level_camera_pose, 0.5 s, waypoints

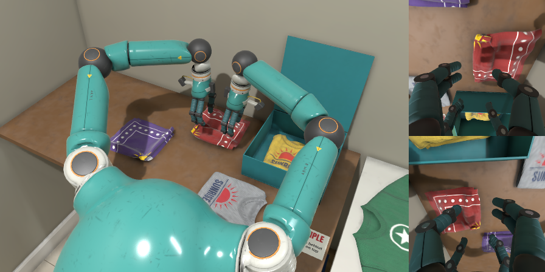R 95 781 902, -8 100 4, -48 -1 -88, 56, tips 0 -37 146, 12 36 146, -12 36 146. L 4 782 953, 8 100 -5, 49 0 87, 55, tips 0 37 145, 12 -36 146, -12 -36 146. Base. Camera 897, 0 68 74, 100 0 0
R524695475492600504452499412056t500500500i500500500m500500500 L501696488508600495549500587055t500500500i500500500m500500500 B500500500

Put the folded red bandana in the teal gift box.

R518708481492600504452500412056i500501500 L495708494507600495549500587056
